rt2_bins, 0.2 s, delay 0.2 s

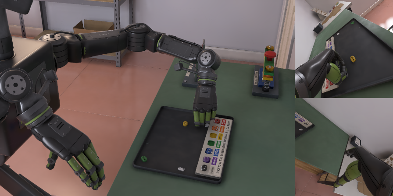R 384 -273 211, 0 0 -100, 100 0 0, 96, tips 15 -12 123, 21 106 124, 4 106 125, -13 107 122, -28 104 102. L 536 276 3, 1 -4 -100, -14 99 -4, 0, tips 18 -40 106, 19 -53 108, 6 -44 68, -10 -41 61, -21 -40 55. Base. Camera 745 -843 789, -28 81 -52, 94 33 0

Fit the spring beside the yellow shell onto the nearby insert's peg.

0 128 128 128 128 128 128 0 128 128 128 128 128 128 128 128 128 128 128 128 128 128 128 128 128 127 128 128 128 255 128 128 128 128 128 128 128 128 128 128 128 128 128 128 128 128 128 128
